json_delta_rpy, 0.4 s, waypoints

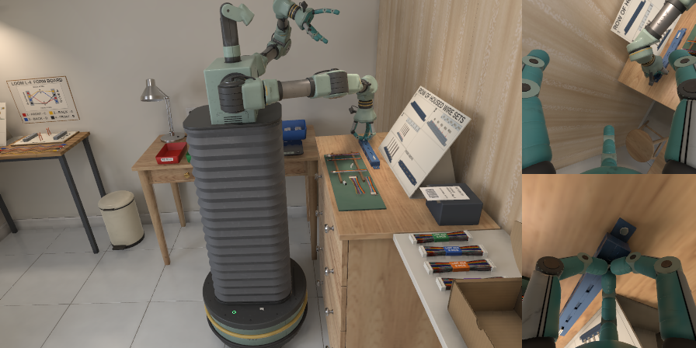R 559 105 975, 2 0 -100, 100 0 2, 5, tips 0 -11 133, 10 5 132, -9 5 133. L 408 247 1429, 77 -40 -49, -56 -79 -25, 142, tips 0 82 147, 71 -41 147, -71 -41 147. Base. Camera 228 -1411 1588, -9 89 -45, 99 5 -9

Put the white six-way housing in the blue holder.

{"right": {"position": {"x": 0.4, "y": 0.0, "z": -8.2}, "rotation": {"roll": 0.0, "pitch": 0.8, "yaw": 0.0}, "grip": 0.00, "thumb": {"thumb_x": 0.0, "thumb_y": 11.0, "thumb_z": -7.5}, "index": {"index_x": -13.5, "index_y": -8.5, "index_z": -11.6}, "middle": {"middle_x": 13.5, "middle_y": -9.6, "middle_z": -12.5}}, "left": {"position": {"x": -0.4, "y": -0.1, "z": 0.1}}}
